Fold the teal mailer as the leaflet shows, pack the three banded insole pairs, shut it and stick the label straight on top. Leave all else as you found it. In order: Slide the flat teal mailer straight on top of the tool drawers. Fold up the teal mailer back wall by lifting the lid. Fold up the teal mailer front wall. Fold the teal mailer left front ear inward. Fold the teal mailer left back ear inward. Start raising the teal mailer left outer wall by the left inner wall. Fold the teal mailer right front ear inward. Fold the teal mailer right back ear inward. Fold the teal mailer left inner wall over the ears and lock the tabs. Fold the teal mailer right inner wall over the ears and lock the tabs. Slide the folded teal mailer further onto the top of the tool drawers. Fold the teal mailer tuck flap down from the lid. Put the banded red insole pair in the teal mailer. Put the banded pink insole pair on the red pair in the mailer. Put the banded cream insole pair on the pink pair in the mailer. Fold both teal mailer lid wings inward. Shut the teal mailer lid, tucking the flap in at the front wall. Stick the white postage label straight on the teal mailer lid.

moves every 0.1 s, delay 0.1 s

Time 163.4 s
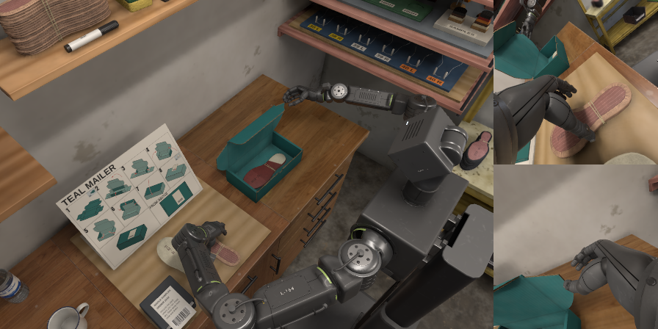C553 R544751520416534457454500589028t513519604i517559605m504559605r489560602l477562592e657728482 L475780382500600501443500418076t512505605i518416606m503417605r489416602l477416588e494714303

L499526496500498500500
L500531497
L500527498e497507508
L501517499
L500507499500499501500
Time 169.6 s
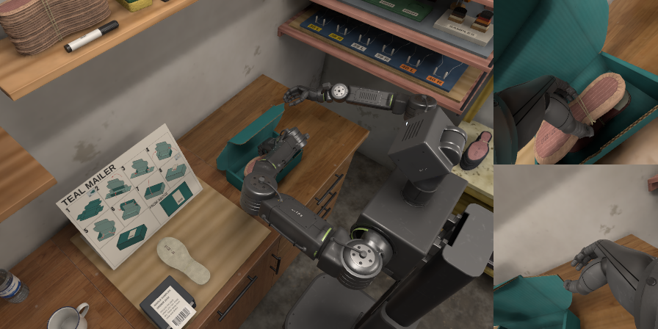C553 R545751521416534457454500589028t513519604i517559605m504559605r489560602l477562592e657728483 L527775470500600499568499427055t513499605i518433605m503429605r490426602l477434592e509713385

L494537503
L498527501
L500516499
hold
hold
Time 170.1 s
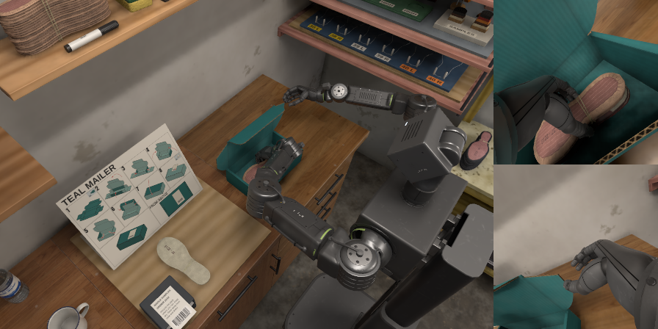C553 R544751521416534457454500589028t513519604i517559605m504559605r489560602l477562592e657728483 L525790472500600500569500427055t513499605i518433605m503429605r490426602l477434592e513722388

hold
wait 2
L500498498
L499498498
hold
hold
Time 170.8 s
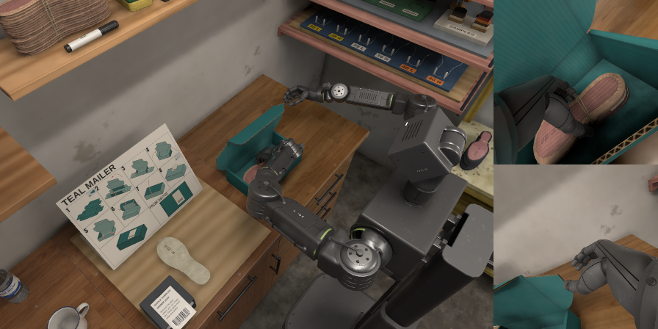C553 R544751521416534457454500589028t513519604i517559605m504559605r489560602l477562592e657728483 L525790472500600500569500427055t513499605i518433605m503429605r490426602l477434592e513722388

L500499498
hold
Lt499464496i500520496
Lt499482500i500510499m500505500r500502500
L500497498t501500500i499500500m500501500r500501500
L501493498t500501500i499499500m500499500r500499500l500499500
L501488498t500501500i500498500m500499500r500498500l500498500
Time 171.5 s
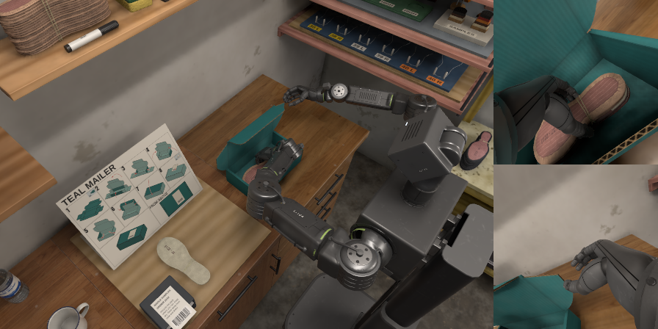C553 R544751521416534457454500589028t513519604i517559605m504559605r489560602l477562592e657728483 L525790472500600500569500427057t513501605i518433606m503429606r490426602l477434592e513722387

L503476496t500501501i500498500m500498500r500497500l500497500
L505459494t500502501i500498500m500497500r500497500l500496500e494476498
L499451484500504500500t500506499i500489500m500489500r500492500l500489499
L487454468500510500500i500487500l500486497
L473468452500517500500t500502499i500489499l500489496
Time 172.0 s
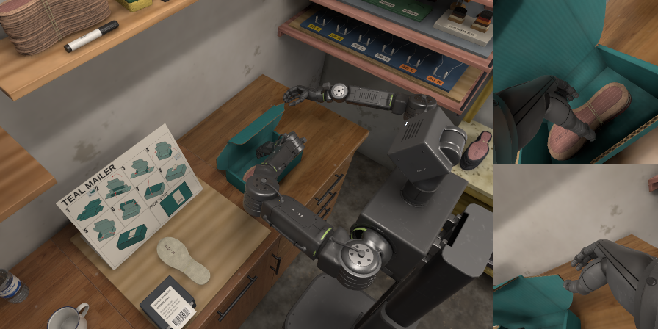C553 R544751521416534457454500589028t513519604i517559605m504559605r489560602l477562592e657728483 L526778470500600500568500427067t513505605i517427606m503424606r489421602l477428592e510715386

L462483441500522500500t500499500e458484432
L456493436500524500500t500497501i500498500e462488425
R500499498 L455498434499525499500t500498500e469491421
L455499433499526499500e477493419
L455500434499526499500e485493420
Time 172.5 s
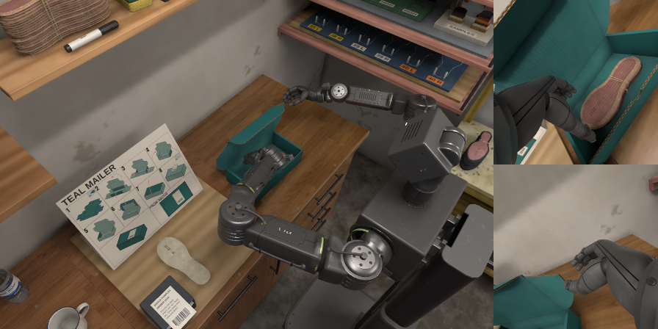C553 R544751520416534457454500589028t513519604i517559605m504559605r489560602l477562592e657728483 L510770448499600501544501410076t513505605i517416605m503417606r489416602l477419589e493708358

L454503434500526500500e493493425
L454505434500526500500e499498430
L454507434500526500500e503505437
Re498498500 L454509434500525500500e506510443
L454511434500525500500
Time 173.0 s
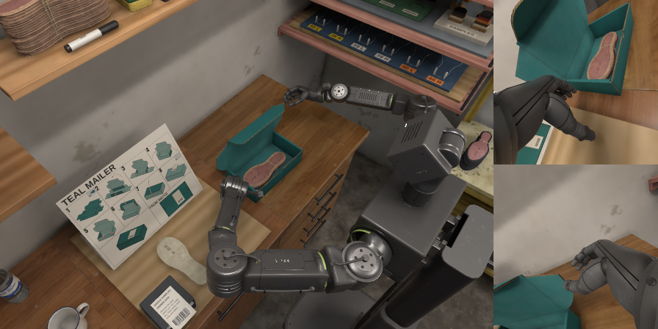C553 R544751520416534457454500589028t513519604i517559605m504559605r489560602l477562592e657729483 L491771421500600500506500400076t513505604i517416605m503417606r489416602l477419589e489706326

L454511435500525500500
L455510436500526500500
L455510436500526500500
L456510436500526500500
L456510436500526500500e500508500
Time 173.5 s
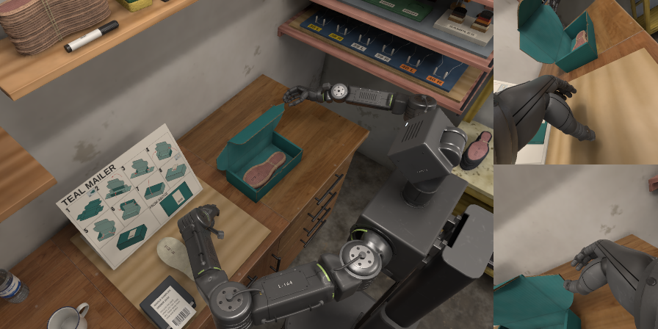C553 R544751520416534457454500589028t513519604i517559605m504559605r489560602l477562592e657728483 L470776394500600500469500405076t513505604i517416605m503417606r489416602l477419589e492713308

L459510440500524500500
L464508448499521500500
L475506462499515500500
L486503479499509501500
hold
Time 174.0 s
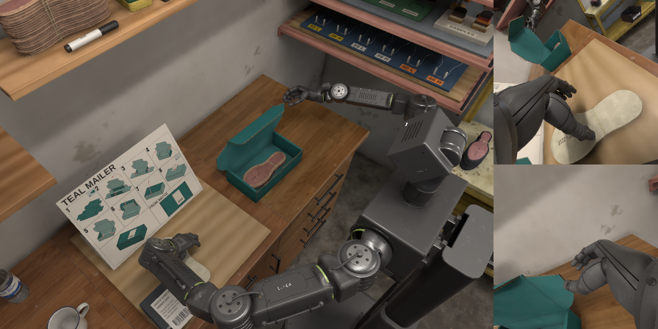C553 R544751520416534457454500589028t513519604i517559605m504559605r489560602l477562592e657728483 L453780370501600501440501420076t513505604i517416605m503417606r489416602l477419589e492716309

hold
L501499499499500500500
hold
hold
hold
hold
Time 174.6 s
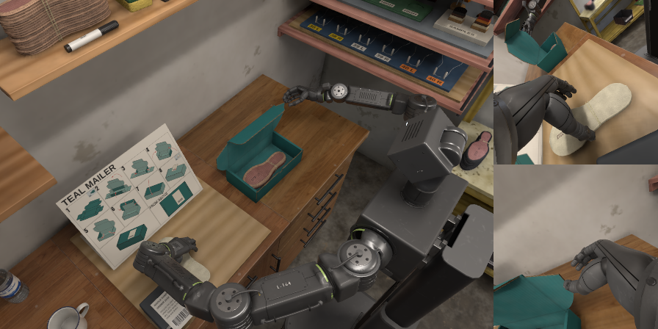C553 R544751520416534457454500589028t513519604i517559605m504559605r489560602l477562592e657728483 L452780368500600500438500422076t513505604i517416605m503417606r489416602l477419589e492717310

L502500500
hold
L502500500
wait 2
L501513500500501500500
L500526500500503500500
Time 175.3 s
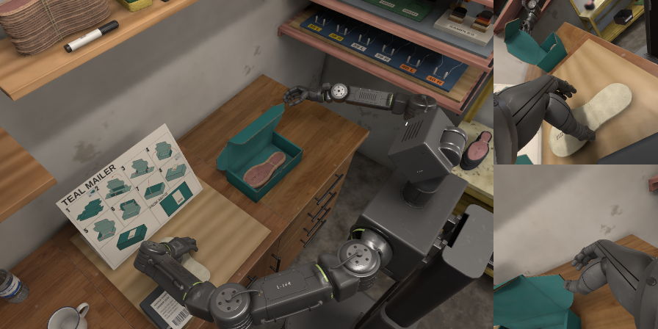C553 R544751520416534457454500589028t513519604i517559605m504559605r489560602l477562592e657728483 L452781369500600500438500422076t513505604i517416605m503417606r489416602l477419589e492717310

L500532500
L500528500
L501517500
hold
hold
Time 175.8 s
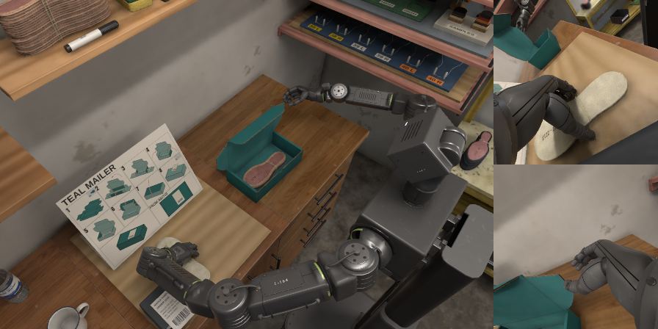C553 R544751520416534457454500589028t513519604i517559605m504559605r489560602l477562592e657728483 L451791369501600500436501423076t513505604i517416605m503417605r489416602l477419589e492722314

hold
Lm501499500
Lt500496500i500502500m501503500r500503500l500503502
L501500499t500494500i500505500m501505500r500505500l500505502
L501498499t500494500m500506500r500505500
Lt500494500i500504499r500505500l500504501
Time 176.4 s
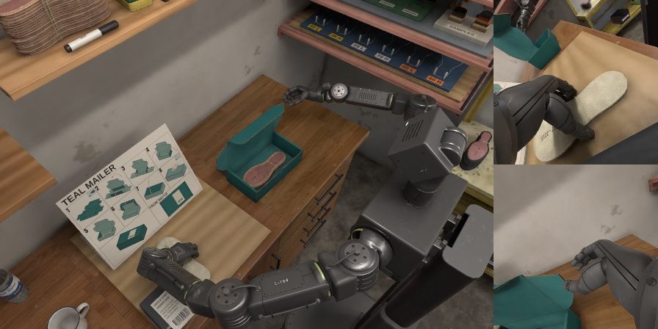C553 R544751520416534457454500589028t513519604i517559605m504559605r489560602l477562592e657728483 L452791369501600501436501423071t513502604i517419606m503418605r490419602l477422591e492722314

Lt500494500i500504499m500506500r500505500l500507501
Lt500494500i500505500m500505500r500505500
Lt499499500i500507500m500505500r500500501l499504500
Li500507500m500505500l499503500
Li500506500m500500501l500504500
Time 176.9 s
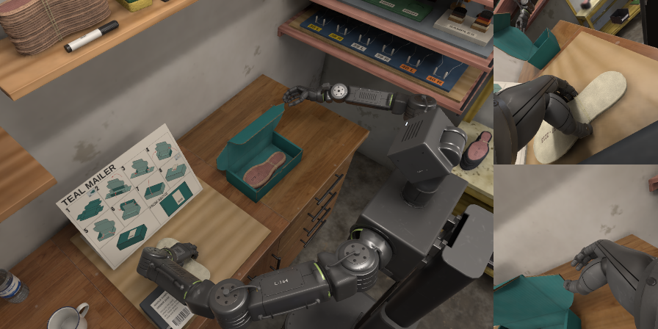C553 R544751520416534457454500589028t513519604i517559605m504559605r489560602l477562592e657728483 L452791369500600500436500423058t513497604i517427605m503425605r489423602l477431592e492722314

Lt500496500i500501500r500499499l500500499
Lt501482500i500506500m500503500r500500499l500499500
Lt502468496i500513499m500508499r500502500
Lt503461492i500520497m500511498r500505500
Lm500512498
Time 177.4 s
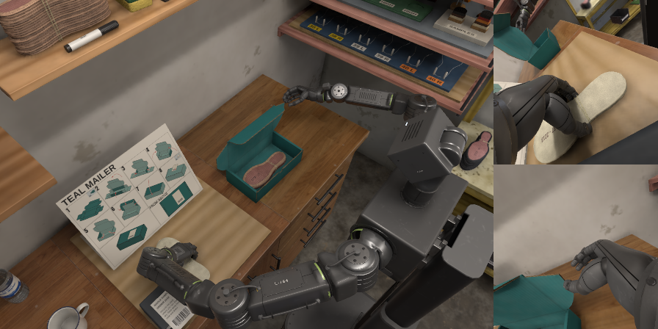C553 R544751520416534457454500589028t513519604i517559605m504559605r489560602l477562592e657728483 L452791369500600500436500423054t513495605i517429605m503426606r489422602l477432592e492722314

Li499522496m501514497l500501500
L501496499r501506500
L501492499t501463491
L501485499
L502479500e500487496
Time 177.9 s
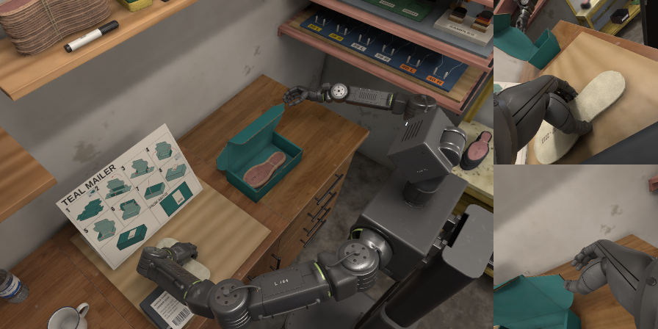C553 R544751520416534457454500589028t513519604i517559605m504559605r489560602l477562592e657728483 L452790369500600500436500423053t514494605i517430605m503427605r490424602l477432592e492721314

L501471499
L501468499
L501475499
hold
hold
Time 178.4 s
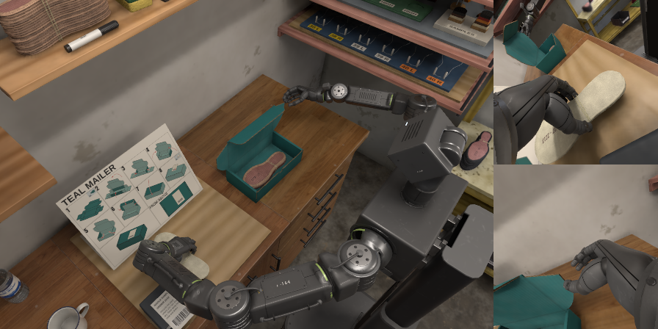C553 R544751520416534457454500589028t513519604i517559605m504559605r489560602l477562592e657728483 L452780369500600500436500423053t514494605i517430605m503427605r490424602l477432592e492716311

L501498500t500463491i500521497m500512498r500505500
hold
L503498502500499500500
L512496514500492500500
L523494529500484501500
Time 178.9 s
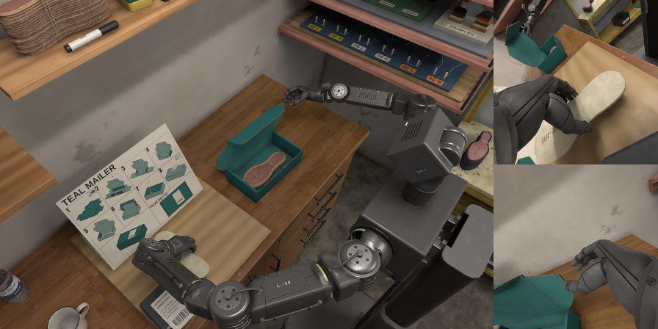C553 R544751520416534457454500589028t513519604i517559605m504559605r489560602l477562592e657728483 L452778369500600500436500423053t514494605i517430605m503427605r489424602l477432592e492716311

L535491546500476501500
L543488556501470500500
L548486562501467500500t499463491e500488497
L549486564501466500500e496485508
L550486565501466500500e493481520
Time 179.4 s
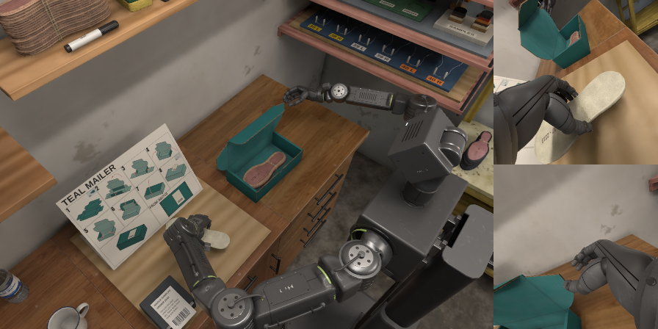C553 R544751520416534457454500589028t513519604i517559605m504559605r489560602l477562592e657728483 L467775390499600499470498405053t513494605i517430605m503427605r489423602l477432592e493713306

L550486565502466500500e490480533
L550486565502466500500
L550487565502467500500
L550489565502470500500
L550492566502473500500
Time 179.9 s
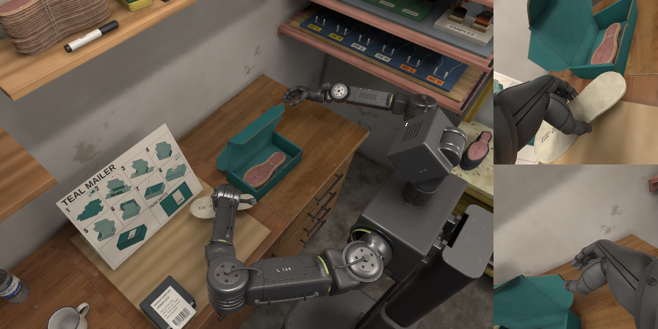C553 R544751520416534457454500589028t513519604i517559605m504559605r489560602l477562592e657728483 L488770417500600498519498402053t513494605i517430605m503426605r489423602l477432592e490705320

L549496566502476500500e502501581
L549498565502479500500
L549499565501481501500
L549500564501481500500e526508585
L549501564501481500500e535508584
